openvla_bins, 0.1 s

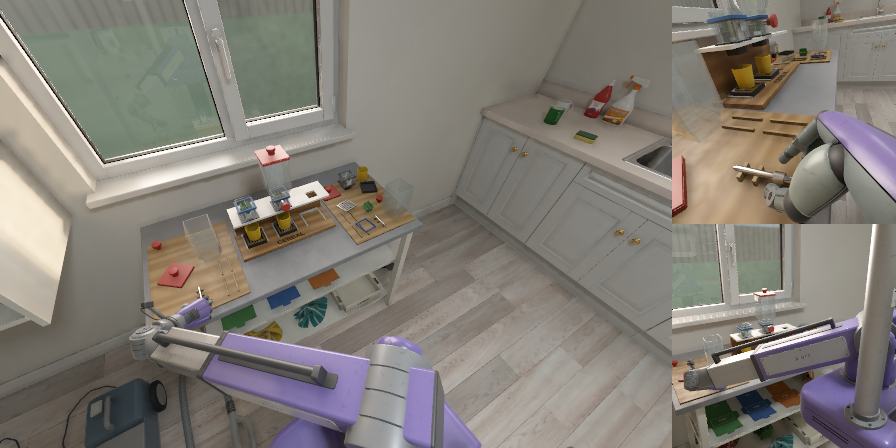R -463 263 918, -35 5 94, 87 -35 34, 12, tips 15 26 122, 15 69 123, 6 36 87, -9 31 78, -18 32 70. Base. Camera 874, 0 -71 -71

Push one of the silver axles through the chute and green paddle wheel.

128 129 130 128 128 128 32 128 128 128 128 128 128 128 128 128 128 128 128 128 128 128 128 128 128
